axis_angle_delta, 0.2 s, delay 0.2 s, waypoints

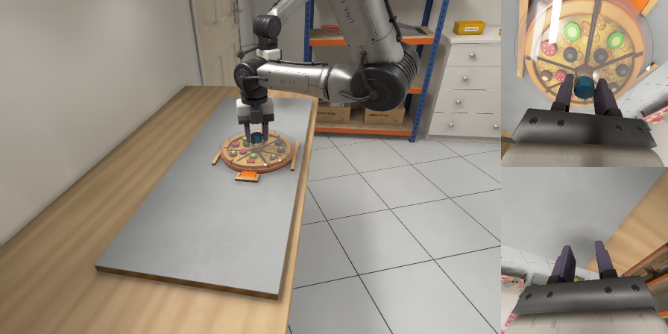R 208 -341 127, -1 0 -100, 64 -77 0, 35. L 159 30 80, 0 0 -100, -93 -36 0, 36. Base. Camera -70 800 495, 26 -80 -54, -96 -27 -6

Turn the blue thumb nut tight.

right position: 0.0 0.0 0.0
left position: 0.0 -0.1 0.0; rotation: 0.64 0.03 -0.77 0.2; gripper: 2.5
base: 0.0 0.0 0.0
